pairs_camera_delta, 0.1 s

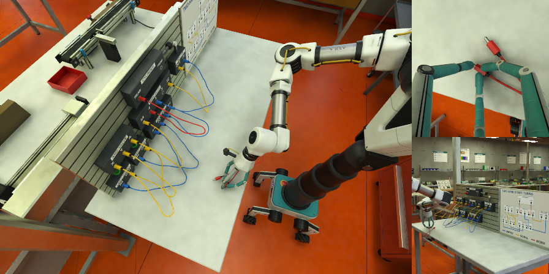R 89 209 897, -36 69 63, 67 -28 69, 13, tips 0 -20 200, 9 2 196, -9 2 196. Base. Camera 899, 2 -49 -87

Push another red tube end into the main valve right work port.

position x=+5 y=+3 z=-3 rotation rx=-5.3 ry=-4.4 rz=+4.7 grip=-13 index index_x=-11 index_y=-1 index_z=-3 middle middle_x=+11 middle_y=-1 middle_z=-3 | base forward=+0 left=+0 turn_left=+0.0
